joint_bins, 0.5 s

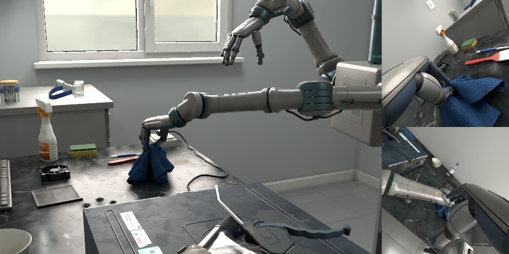R joints 157 26 58 97 104 73 -161, 493 0 376, 0 0 -100, 94 35 0, 93, tips 15 -10 122, 21 103 119, 4 105 123, -13 105 119, -28 101 98. L joints 93 5 74 43 -90 -31 35, 788 -50 103, 30 -15 -94, -86 38 -34, 1, tips 19 -38 121, 22 -57 122, 4 -53 125, -13 -48 120, -28 -50 106. Torso joints 672. Camera 855 1217 469, -15 -96 -23, -99 16 0

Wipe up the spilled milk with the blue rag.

128 128 128 128 128 128 128 255 128 128 128 128 128 128 128 128 128 128 128 128 128 128 128 112 119 117 113 121 148 125 0 128 128 128 128 128 128 128 128 128 128 128 128 128 128 128 128
